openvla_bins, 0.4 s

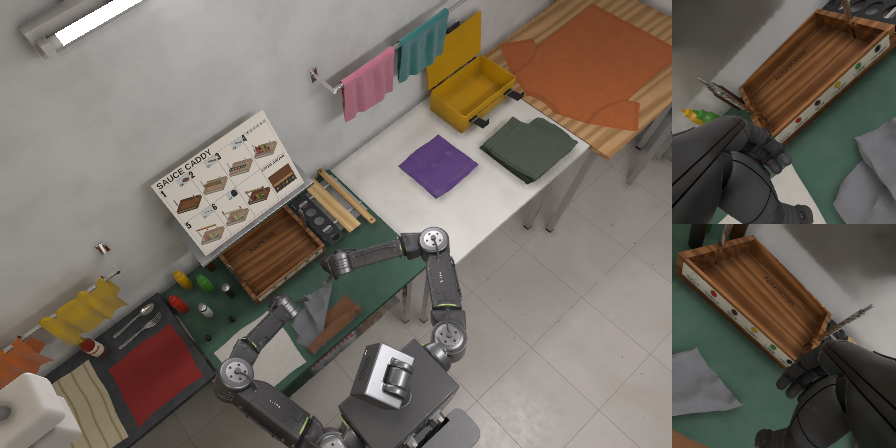R -16 176 1771, 19 56 81, -62 -57 54, 40, tips 13 13 104, 17 66 105, 3 65 105, -10 66 102, -23 68 92. L -168 295 1724, 19 56 81, 61 57 -54, 40, tips 13 -13 105, 17 -65 105, 4 -66 105, -10 -66 102, -23 -67 92. Base. Camera 1821, -10 -48 -87

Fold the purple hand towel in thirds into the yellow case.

123 143 164 135 123 130 126 128 128 128 128 128 128 128 128 128 128 128 128 128 128 128 137 142 163 135 123 130 103 128 125 128 128 128 128 127 129 128 128 130 128 128 130 128 128 128 128
